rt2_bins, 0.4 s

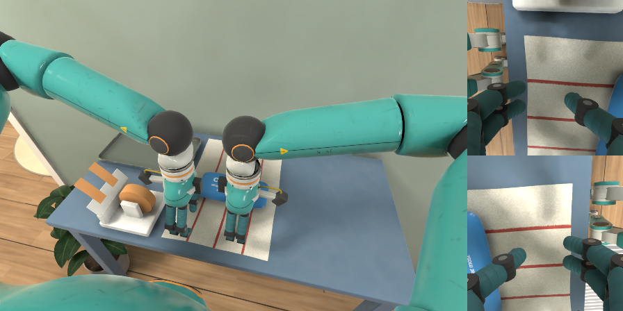R 367 -53 61, -3 1 -100, -100 1 3, 39, tips 0 -29 145, 12 27 146, -12 27 147. L 355 64 58, -3 -1 -100, 100 0 -3, 41, tips 0 29 145, 12 -29 147, -12 -29 147. Base. Camera 87 -108 539, 70 17 -69, 24 -97 0

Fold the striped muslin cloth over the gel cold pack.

0 120 127 110 128 128 128 173 128 124 129 128 133 129 128 134 129 123 126 110 128 128 128 172 128 128 128 128 128 128 128 128 128 128 128 128
